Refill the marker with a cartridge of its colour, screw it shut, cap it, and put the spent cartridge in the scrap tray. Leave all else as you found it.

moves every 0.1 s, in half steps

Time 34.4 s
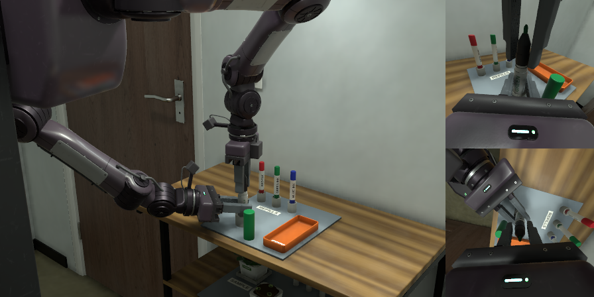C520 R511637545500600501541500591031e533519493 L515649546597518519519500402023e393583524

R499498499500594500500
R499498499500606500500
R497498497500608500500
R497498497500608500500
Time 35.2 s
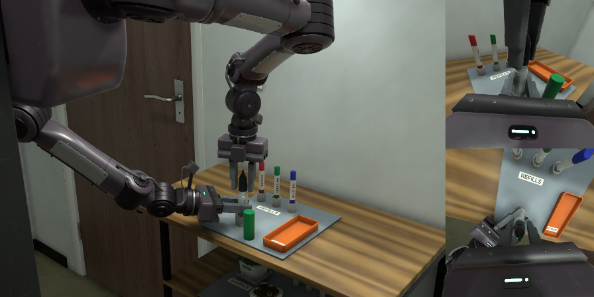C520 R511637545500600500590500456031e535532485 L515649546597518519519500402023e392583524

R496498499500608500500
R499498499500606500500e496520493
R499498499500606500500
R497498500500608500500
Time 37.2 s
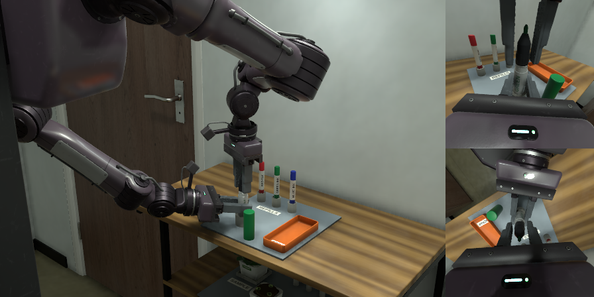C520 R511637545500600500457500590031e531550477 L516649546597517519519500402023e393583524

hold
R499498499500500500469
hold
hold
hold
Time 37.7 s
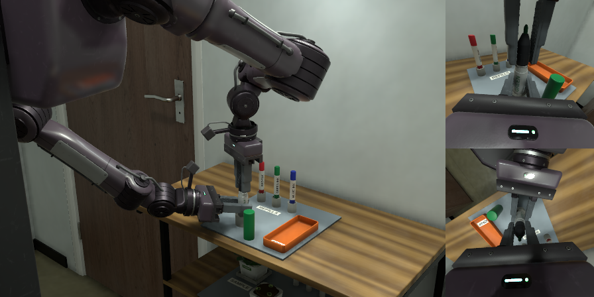C520 R511637545500600500457500590021e531550476 L516649546597517519519501402023e393583524

hold
hold
R497498500500496500500
R497494500500484500500
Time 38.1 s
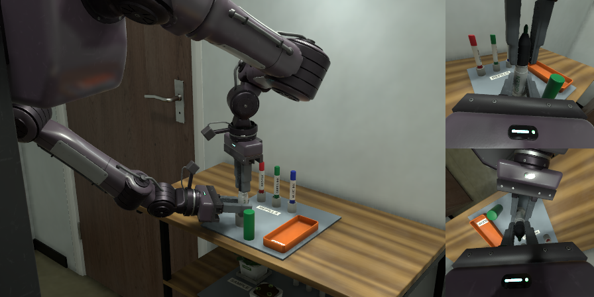C520 R511637545500600500454500589020e531550477 L516649546597518519520500402023e393583524

R499488499500466500500
R496490499500436500500
R496492499500412500500e509476511
R497492500500402500500
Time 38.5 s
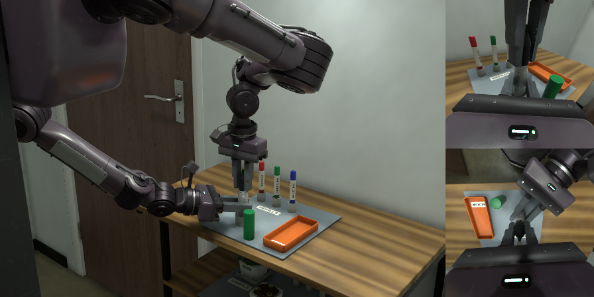C520 R511637545500600500415500553020e533547477 L516648546597517519520501402023e392583524

R497492500500400500500
R497492500500400500500
R496492499500398500500
R496494499500398500500
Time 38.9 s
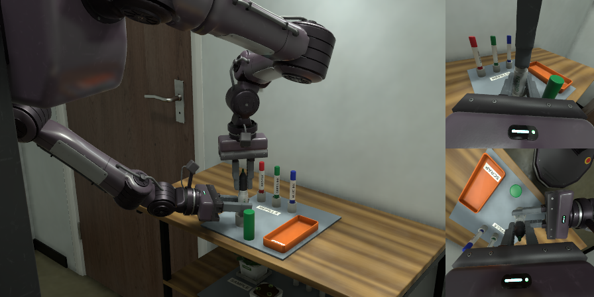C520 R511637545501600501402501478020e534543479 L516648546597517519519501402023e392583524

R496494499499400501500e504474516
R496494499499400501500
R496494499499400501500
R496494499500400500500
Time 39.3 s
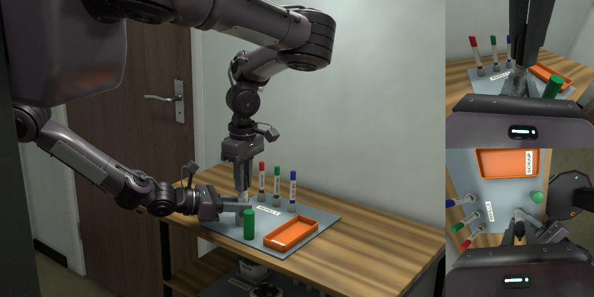C520 R511637545500600500446501416020e535538481 L515648546597517519519500402023e392583524

R496494499500400500500
R496494499499400501500e500474517
R496494499499398501500
R496494499500400500500
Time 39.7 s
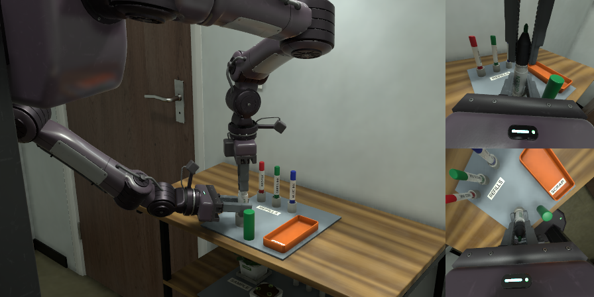C520 R511637545500600500520500402020e536533484 L515648546597517519519500402023e392583524

R496494499500400500500
R496494499500400500500
R496494499500400500500e496470518
R496494499500398500500
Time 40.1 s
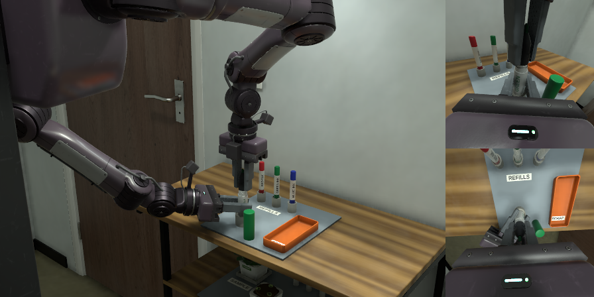C520 R511637545500600501583500444020e535528487 L515648546597517519519501402023e392583524

R496494499500400500500
R497494497499400501500
R497494497499400501500
R497494497500400500500
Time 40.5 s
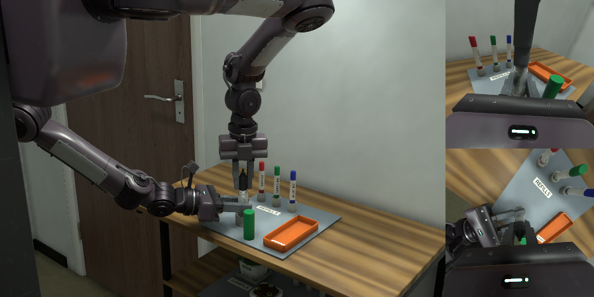C520 R511637545500600501598500518020e535522490 L516648546597517519519501402023e392583524

R497494497500400500500
R497494497500400500500
R497494497499406499500e490486516
R497494497497442500500
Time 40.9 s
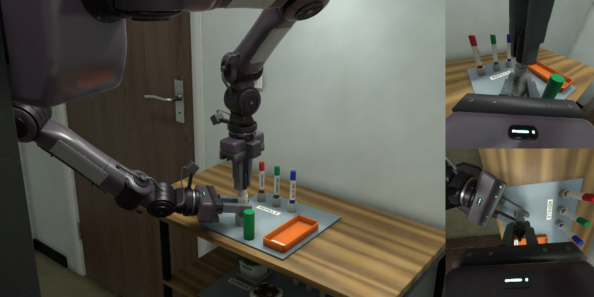C520 R511636545500600500563500578020e533517493 L515649546597517519519500402023e393583524

R499498499500480500500
hold
hold
R499478499
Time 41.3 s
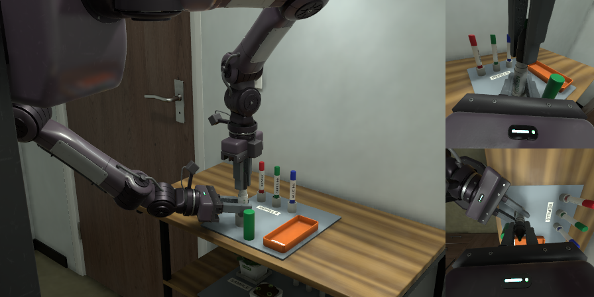C520 R511636545500600500560500580020e533517493 L515649546597518519519500402023e393583524

R499458499500504500500
R501456499500514500500
R504464499500524500500
R516478501500532500500
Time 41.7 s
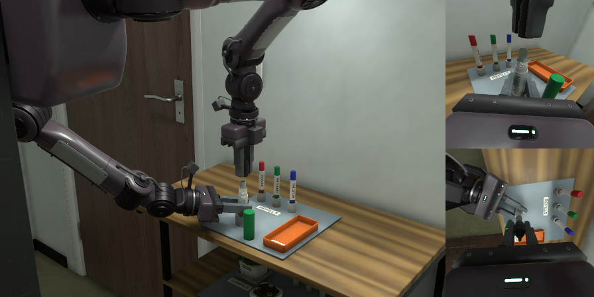C520 R512627545500600501570499571020e535513490 L515649546597517519520500402023e393583524

R524492504500536500500
R526504505499536501500
R524512504500536500500
R523518503501536499500
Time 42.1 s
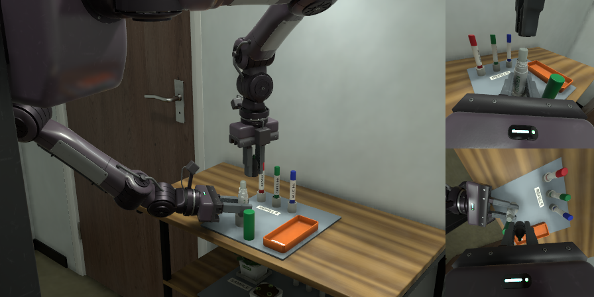C520 R518629546500600500587500549020e536515488 L515649546597518519519500402023e393583524

R520522503501536499500
R517524503500536500500
R514524503500536500500
R514524503500534500500
